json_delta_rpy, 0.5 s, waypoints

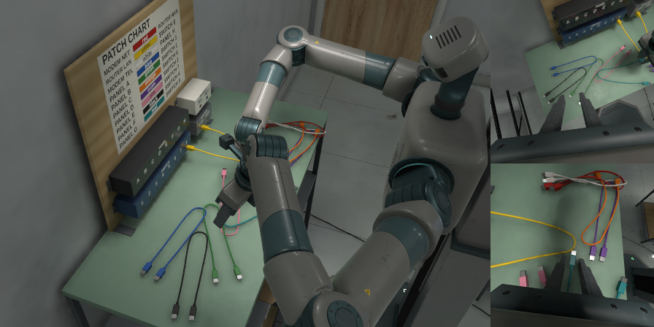R 523 -92 23, -2 -42 -91, -100 6 0, 31. L 474 335 262, 36 -10 -93, -27 -96 0, 36. Base. Camera 211 977 1054, 24 -70 -67, -94 -34 2

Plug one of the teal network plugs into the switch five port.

{"right": {"position": {"x": -0.2, "y": -2.6, "z": -6.8}, "rotation": {"roll": 0.1, "pitch": 0.0, "yaw": 0.0}, "grip": 0.00}, "left": {"position": {"x": 0.0, "y": 0.7, "z": -0.2}}, "base": {"forward": 0.3, "left": 0.6, "turn_left": 0.0}}
